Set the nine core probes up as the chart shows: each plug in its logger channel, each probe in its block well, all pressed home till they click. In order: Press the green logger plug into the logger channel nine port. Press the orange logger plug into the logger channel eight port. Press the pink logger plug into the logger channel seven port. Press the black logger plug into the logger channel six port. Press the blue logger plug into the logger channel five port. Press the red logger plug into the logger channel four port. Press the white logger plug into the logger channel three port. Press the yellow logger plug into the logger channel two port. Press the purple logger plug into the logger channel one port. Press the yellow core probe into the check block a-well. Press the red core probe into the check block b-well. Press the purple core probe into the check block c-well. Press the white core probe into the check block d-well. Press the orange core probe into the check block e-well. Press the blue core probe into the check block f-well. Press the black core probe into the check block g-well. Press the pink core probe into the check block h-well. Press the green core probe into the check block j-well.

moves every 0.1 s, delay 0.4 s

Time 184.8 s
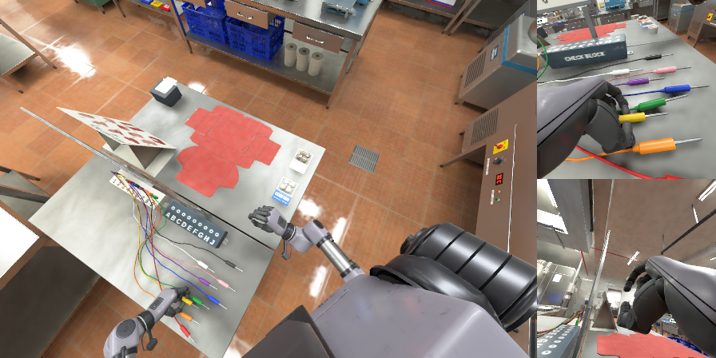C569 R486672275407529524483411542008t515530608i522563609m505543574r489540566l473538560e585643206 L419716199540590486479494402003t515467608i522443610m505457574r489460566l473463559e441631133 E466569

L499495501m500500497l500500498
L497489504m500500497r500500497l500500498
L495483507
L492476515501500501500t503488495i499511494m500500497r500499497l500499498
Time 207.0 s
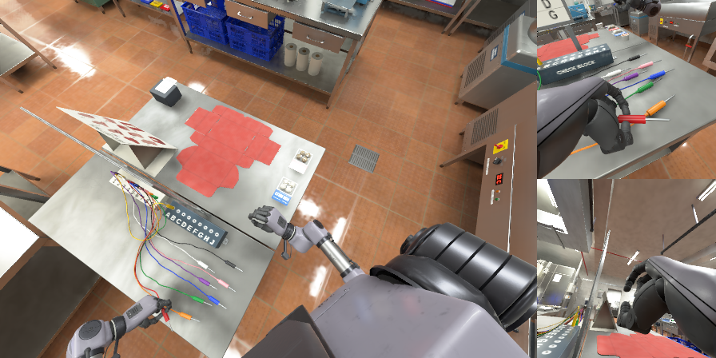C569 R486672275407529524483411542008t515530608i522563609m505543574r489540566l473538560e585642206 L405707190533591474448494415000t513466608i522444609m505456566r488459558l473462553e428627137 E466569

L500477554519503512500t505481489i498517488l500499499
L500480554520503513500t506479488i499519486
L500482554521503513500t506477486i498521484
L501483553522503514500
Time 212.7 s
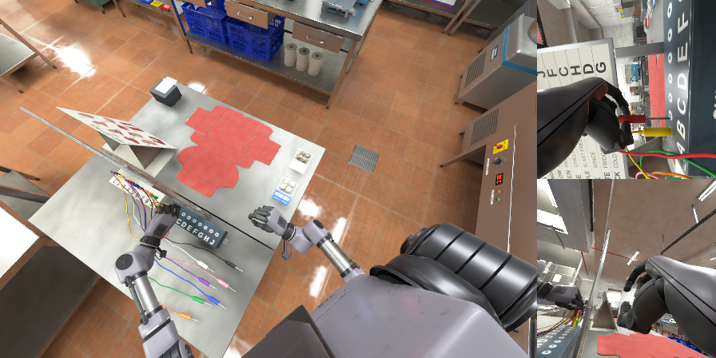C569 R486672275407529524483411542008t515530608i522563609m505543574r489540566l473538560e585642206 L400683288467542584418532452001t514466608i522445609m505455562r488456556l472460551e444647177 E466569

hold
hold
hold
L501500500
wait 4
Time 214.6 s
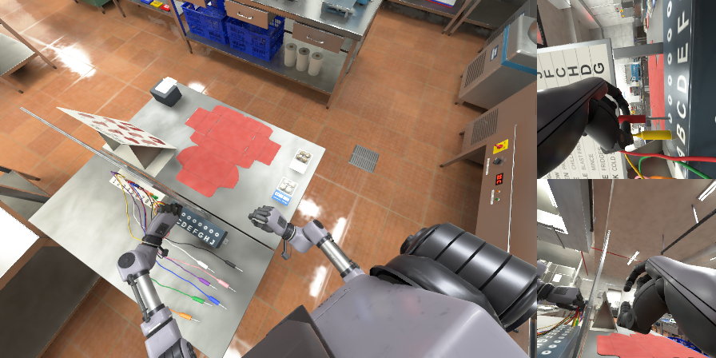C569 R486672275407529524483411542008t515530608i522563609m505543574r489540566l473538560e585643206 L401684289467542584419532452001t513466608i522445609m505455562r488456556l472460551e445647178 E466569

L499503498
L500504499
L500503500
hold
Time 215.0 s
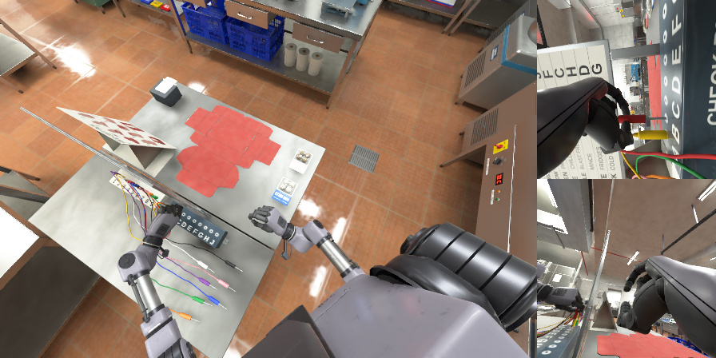C569 R486672275407529524483411542008t515530608i522563609m505543574r489540566l473538560e585643206 L401685289467542584419533452001t514466608i522445609m505455562r488456556l472460551e445647178 E466569

hold
L500500500
hold
L500501500t503490495i499509495
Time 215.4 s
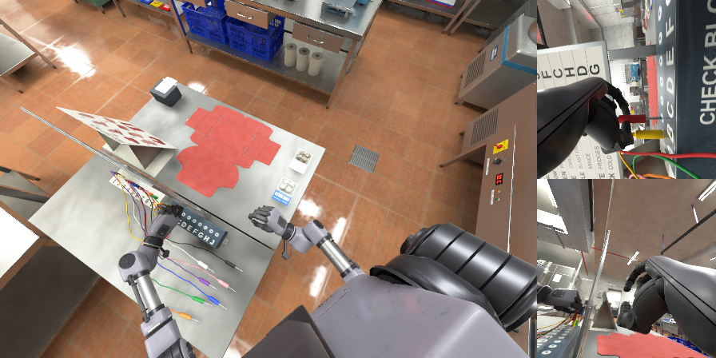C569 R486672275407529524483411542008t515530608i522563609m505543574r489540566l473538560e585643206 L401687289467542584419533452001t514466608i522445609m505455562r488456556l472460551e444647178 E466569

L500503500
L500504500t502491496i499508496
L500505499
L500506499t503490496i499509495
L501507499t504489495i499510494
L501506499t504487494i499512493
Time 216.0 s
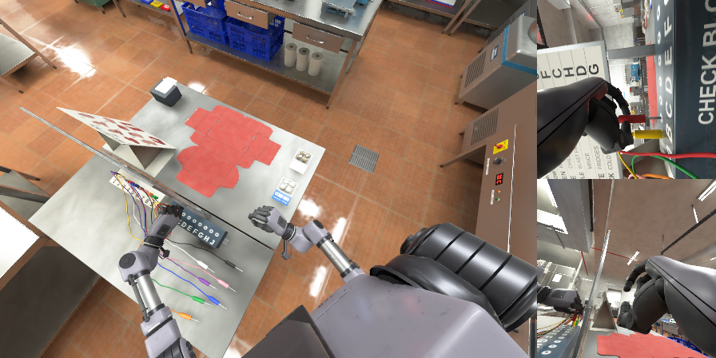C569 R486672275407529524483411542008t515530608i522563609m505543574r489540566l473538560e585642206 L401687289467542584419533452001t514466608i522445609m505455562r488456556l472460551e444647178 E466569

L501505499t504488494i499511493
L501507498
L501508498t504486493i499513492
L501508499t505485492i499514491
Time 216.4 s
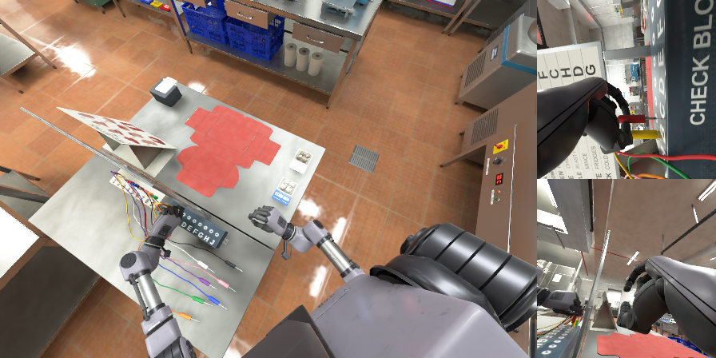C569 R486672275407529524483411542008t515530608i522563609m505543574r489540566l473538560e585643206 L401689289467542585419533452001t513466608i522445609m505455562r488456556l472460551e444647179 E466569

L501509499t506484492i499515490
L501509498t506485493
L501508499
L501507499
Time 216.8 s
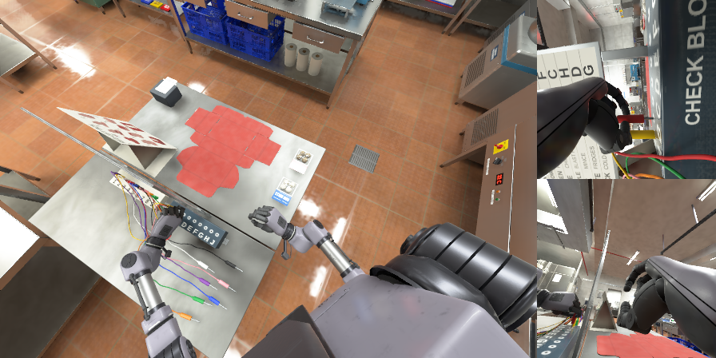C569 R486672275407528524483411542008t515530608i522563609m505543574r489540566l473538560e585643206 L401690288467542585419533452000t512465607i522445609m505455562r488456556l472460551e444647179 E466569

L501507499
L501507499
L501507499
L501506499
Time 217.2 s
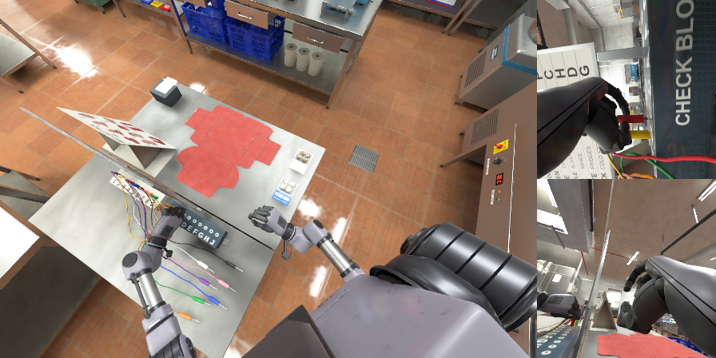C569 R486672275407528524483411542008t515530608i522563609m505543574r489540566l473538560e585643206 L401693288467542585419533452000t512465607i522445609m505455562r488456556l472460551e444647180 E466569

L501505499
hold
hold
hold
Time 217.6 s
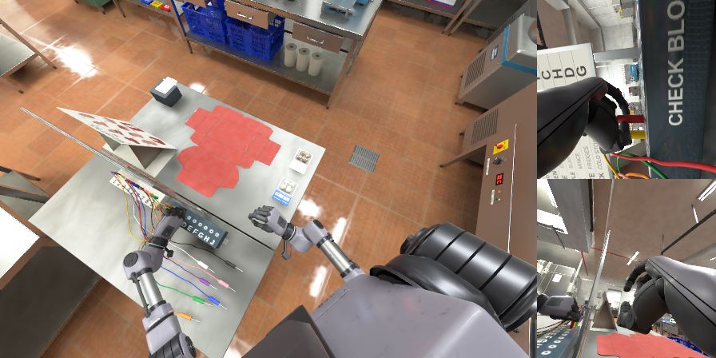C569 R486672275407528524483411542008t515530608i522563609m505543574r489540566l473538560e585643206 L401694288467542585419533452000t512465607i522445609m505455562r488456556l472460551e444647181 E466569

L501503499t504492497i500508496
L501500500t500499500i500501500
L501500499t500501500i500499500
L501499498
L502497495t501501499i500499499
L503495489
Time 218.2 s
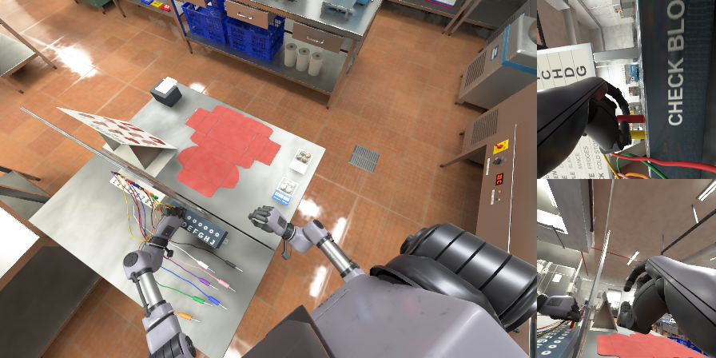C569 R486672275407528524483411542008t515530608i522563609m505543574r489540566l473538560e585643206 L401694288467542585419533452000t511465607i522445609m505455562r488456556l472460551e444647181 E466569

L505493479t500504500i500495500
L507490470498499498500t502504501i501494501m500501505r500502504l500501504
L511490460492497493500t503502501m500501506r500503506l501503505
L513491456487495487500m500500506r500503506l501502506
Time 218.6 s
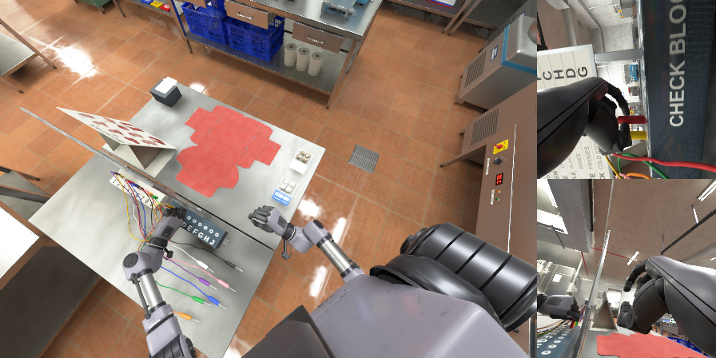C569 R486671275407529524483411542008t515530608i522563609m505543574r489540566l473538560e585642206 L402693287467542584419532452003t511467608i522443609m505455562r488456556l472460551e444647179 E466569

L514493457484494484500t502500500m500500506r500501505l500501505
L513495461482493483500m500500505r500500504
L512497465482492483500m500501504r500500503l500500502
L512499468482492483500r500500502
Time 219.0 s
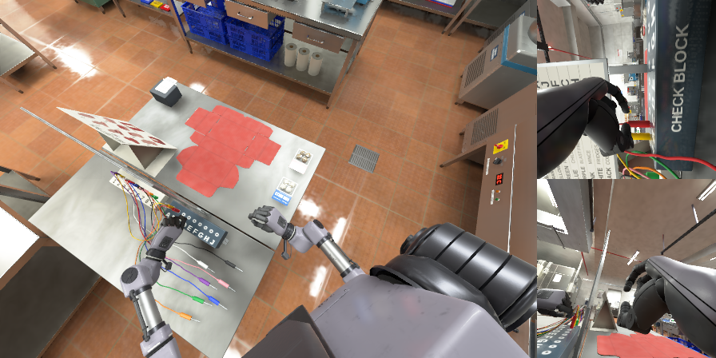C569 R486671275407528524483411542008t515530608i522563609m505543574r489540566l473538560e585643206 L405690275467548581421533448009t513470608i522438609m505456566r488458559l473461554e447647164 E466569

L511502470482493483500
L510503471482493483500m500500501
L510504472482493483500
L510506473482493483500
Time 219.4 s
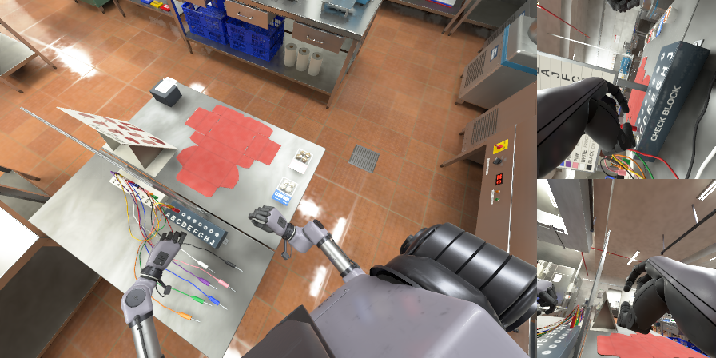C569 R486672275407528524483411542008t515530608i522563609m505543574r489540566l473538560e585643206 L411688257475574563436536432009t515470608i522437610m505456573r489460565l473462559e450643147 E466569

L510508474482493483500
L510508475482493483500
L509510476482493483500
L509512476482493483500
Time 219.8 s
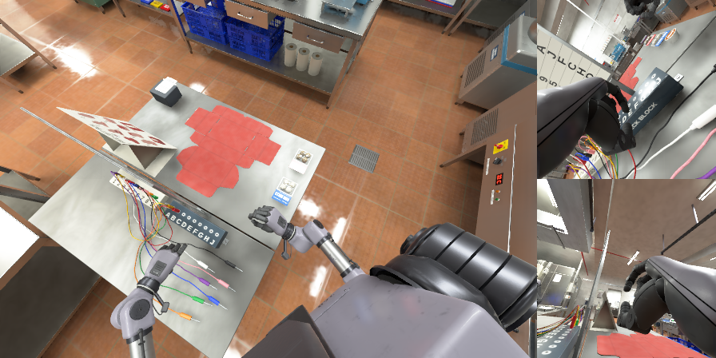C569 R486672275407528524483411542008t515530608i522563609m505543574r489540566l473538560e585643206 L416690243491592538452530417009t515470608i522437610m505456574r489460566l473462559e449639139 E466569

L509515477482493483500
L508518478482493483500
L507519483485494486500
L505518488489496489500
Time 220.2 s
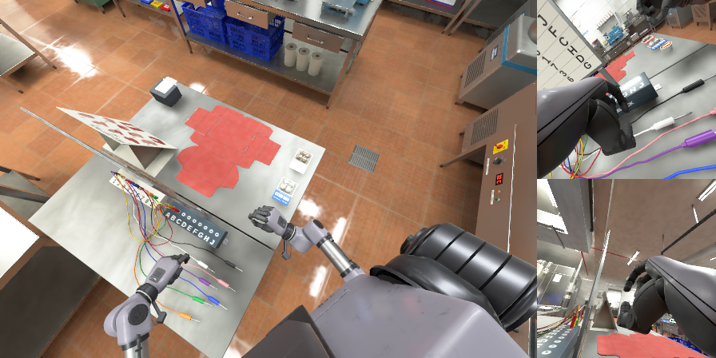C569 R486672275407529524483411542008t515530608i522563609m505543574r489540566l473538560e585643206 L422694231513598513468516407009t515470608i522437610m505456574r489460566l473462559e447636136 E466569

L504517492493498494500
L502514496497499498500
L501510498
L500506499
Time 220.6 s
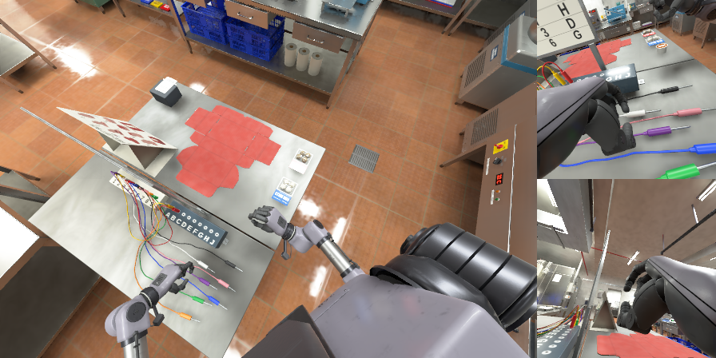C569 R486672275407529524483411542008t515530608i522563609m505543574r489540566l473538560e585642206 L426701222535593492479499402009t515470608i522437610m505456574r489460566l473462559e446637138 E466569

hold
hold
hold
L510507497500502500500
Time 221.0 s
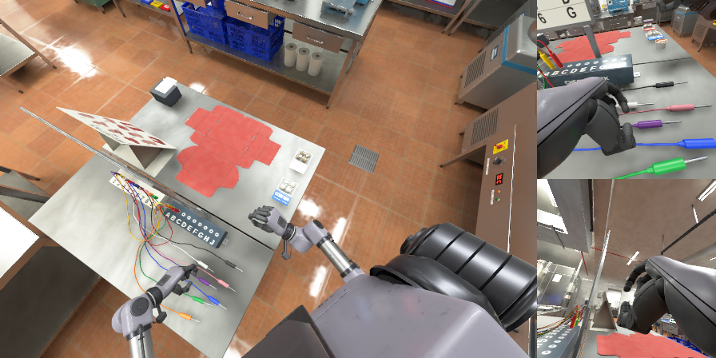C569 R486672275407529524483411542008t515530608i522563609m505543574r489540566l473538560e585642206 L427707219541590487481494402009t515470608i522437610m505456574r489460566l473462559e448640141 E466569

L519513494500504500500
L520516494
L512514495
L505511497
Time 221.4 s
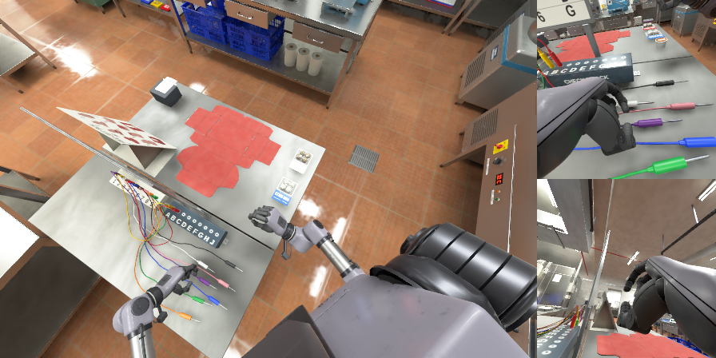C569 R486672275407529524483411542008t515530608i522563609m505543574r489540566l473538560e585643206 L427708219541590487481494402009t515470608i522437610m505456574r489460566l473462559e448640141 E466569

L502509498
L501506500
L500504500
hold
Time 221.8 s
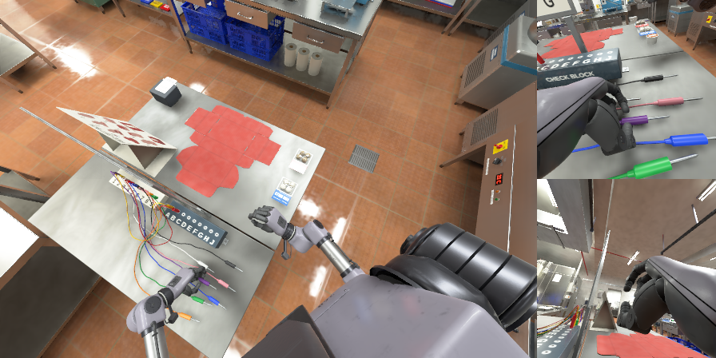C569 R486672275407529524483411542008t515530608i522563609m505543574r489540566l473538560e585642206 L434714216540590486478494403009t515470608i522437610m505456574r489460566l473462559e455642142 E466569

hold
Lt500500501
hold
Lt500499501i500502500
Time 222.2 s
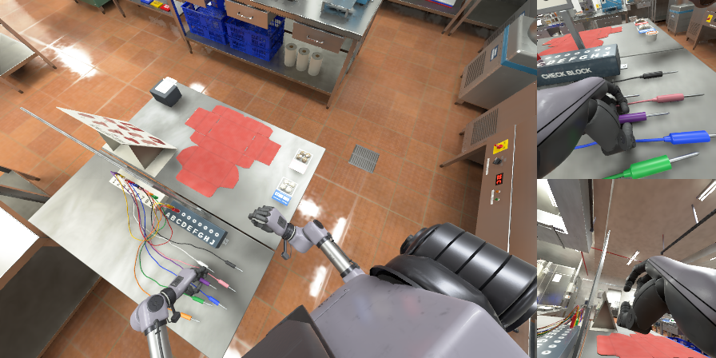C569 R486672275407529524483411542008t515530608i522563609m505543574r489540566l473538560e585642206 L435717216540590486478494403009t515470608i522437610m505456574r489460566l473462559e456643143 E466569

Lt500496500i500505500
Lt500496500
Lt500496500i500505500
Lt500502500i500501500
Lt500493497i499509495m500500498r500500499l500500499
Lt502483492i499517489m500500497r500500497l500500497
